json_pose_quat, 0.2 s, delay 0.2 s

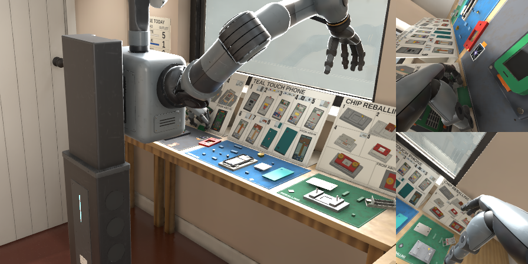R 466 -421 437, 1 0 -100, 100 0 1, 96, tips 17 -13 122, 29 106 123, 6 107 125, -18 107 121. L 645 363 14, 35 0 -94, -18 98 -6, 31, tips 17 -14 109, 27 -79 110, 6 -44 75, -13 -40 66. Base. Camera -720 -1128 667, 63 70 -32, 75 -66 3
{"right": {"position": [0.466, -0.421, 0.437], "rotation": [0.002, 0.706, 0.708, 0.003], "gripper": 0.096, "thumb": [0.017, -0.013, 0.122], "index": [0.029, 0.106, 0.123], "middle": [0.006, 0.107, 0.125], "ring": [-0.018, 0.107, 0.121]}, "left": {"position": [0.645, 0.363, 0.014], "rotation": [0.175, -0.097, 0.980, -0.015], "gripper": 0.031, "thumb": [0.017, -0.014, 0.109], "index": [0.027, -0.079, 0.110], "middle": [0.006, -0.044, 0.075], "ring": [-0.013, -0.040, 0.066]}, "base": [0.000, 0.000, 0.000]}

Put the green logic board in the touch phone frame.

{"left": {"position": [0.647, 0.363, 0.012], "thumb": [0.018, -0.015, 0.108], "ring": [-0.013, -0.041, 0.067]}}
